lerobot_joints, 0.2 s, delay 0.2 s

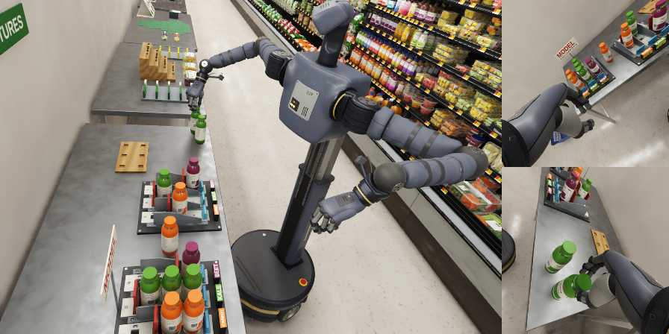R joints 93 117 -120 91 130 -51 -83, 257 -593 160, 0 0 -100, 82 57 0, 31, tips 15 23 124, 24 69 126, 5 68 125, -10 41 57, -21 40 52. L joints 91 110 -90 123 98 -55 -14, 368 433 318, -1 0 -100, -91 41 1, 18, tips 15 -30 124, 24 -64 125, 6 -63 125, -10 -41 66, -21 -39 59. Torso joints 872. Base. Camera 944 759 921, -52 -62 -59, -82 54 16
{"right_j1.pos": 93.4, "right_j2.pos": 117.0, "right_j3.pos": -119.5, "right_j4.pos": 90.8, "right_j5.pos": 129.8, "right_j6.pos": -51.0, "right_j7.pos": -83.4, "right_grip.pos": 32, "right_thumb_x.pos": 15.1, "right_thumb_y.pos": 22.6, "right_thumb_z.pos": 124.1, "right_index_x.pos": 24.3, "right_index_y.pos": 68.6, "right_index_z.pos": 125.6, "right_middle_x.pos": 5.2, "right_middle_y.pos": 68.1, "right_middle_z.pos": 125.4, "right_ring_x.pos": -9.9, "right_ring_y.pos": 41.4, "right_ring_z.pos": 56.9, "right_little_x.pos": -21.3, "right_little_y.pos": 40.4, "right_little_z.pos": 51.9, "left_j1.pos": 90.9, "left_j2.pos": 110.2, "left_j3.pos": -90.2, "left_j4.pos": 123.5, "left_j5.pos": 98.2, "left_j6.pos": -55.2, "left_j7.pos": -13.6, "left_grip.pos": 19, "left_thumb_x.pos": 15.0, "left_thumb_y.pos": -30.3, "left_thumb_z.pos": 124.1, "left_index_x.pos": 23.8, "left_index_y.pos": -63.7, "left_index_z.pos": 125.1, "left_middle_x.pos": 6.4, "left_middle_y.pos": -63.2, "left_middle_z.pos": 125.0, "left_ring_x.pos": -9.7, "left_ring_y.pos": -40.6, "left_ring_z.pos": 66.4, "left_little_x.pos": -21.0, "left_little_y.pos": -39.4, "left_little_z.pos": 59.2, "t1.pos": 871.9, "forward.pos": 0.0, "left.pos": 0.0, "turn_left.pos": 0.0}

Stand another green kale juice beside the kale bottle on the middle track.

{"right_j1.pos": 86.8, "right_j2.pos": 121.1, "right_j3.pos": -100.1, "right_j4.pos": 97.5, "right_j5.pos": 126.0, "right_j6.pos": -61.0, "right_j7.pos": -72.3, "right_grip.pos": 17, "right_thumb_x.pos": 18.7, "right_thumb_y.pos": 54.0, "right_thumb_z.pos": 114.1, "right_index_x.pos": 22.1, "right_index_y.pos": 52.6, "right_index_z.pos": 121.1, "right_middle_x.pos": 5.9, "right_middle_y.pos": 53.4, "right_middle_z.pos": 120.0, "right_ring_x.pos": -10.1, "right_ring_y.pos": 43.6, "right_ring_z.pos": 55.6, "right_little_x.pos": -21.2, "right_little_y.pos": 41.3, "right_little_z.pos": 51.2, "left_j1.pos": 90.9, "left_j2.pos": 110.1, "left_j3.pos": -90.3, "left_j4.pos": 123.4, "left_j5.pos": 98.2, "left_j6.pos": -55.2, "left_j7.pos": -13.6, "left_grip.pos": 19, "left_thumb_x.pos": 15.0, "left_thumb_y.pos": -29.7, "left_thumb_z.pos": 124.2, "left_index_x.pos": 23.8, "left_index_y.pos": -64.2, "left_index_z.pos": 124.8, "left_middle_x.pos": 6.4, "left_middle_y.pos": -63.4, "left_middle_z.pos": 124.9, "left_ring_x.pos": -9.7, "left_ring_y.pos": -40.6, "left_ring_z.pos": 65.9, "left_little_x.pos": -20.9, "left_little_y.pos": -39.5, "left_little_z.pos": 58.9, "t1.pos": 872.2, "forward.pos": 0.0, "left.pos": 0.0, "turn_left.pos": 0.0}
